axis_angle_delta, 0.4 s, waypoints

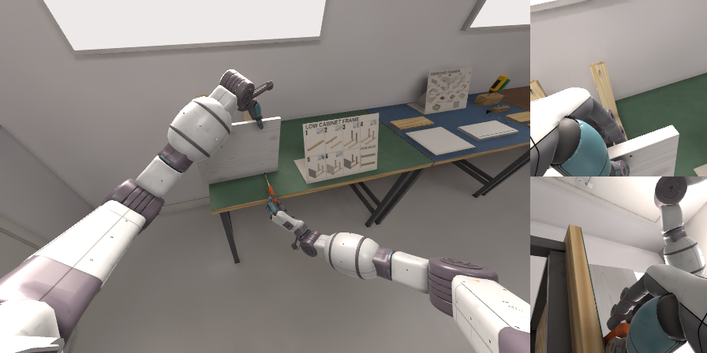R 673 -22 811, 96 29 -1, -22 77 60, 11, tips 22 43 153, 34 72 153, 8 76 154. L 861 53 1107, 11 -33 -94, -95 -30 -1, 12, tips 21 -45 152, 33 -77 154, 9 -78 154. Base. Head 2 46. Camera 127 3 1535, 70 3 -72, 4 -100 0

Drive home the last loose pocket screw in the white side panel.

right position: 0.4 0.1 -0.1; rotation: 0.96 0.28 -0.03 32.5; gripper: 0.0; thumb: 1.2 2.9 -1.2; index: -0.3 -1.1 -0.4; middle: 0.0 -1.8 -0.9
left position: -0.2 -0.2 -0.7; rotation: 0.61 0.72 0.32 0.7; gripper: 0.0; thumb: 0.0 -2.0 -0.7; index: -0.2 1.5 -0.5; middle: -0.1 1.2 -0.5
base: 0.0 0.0 0.0
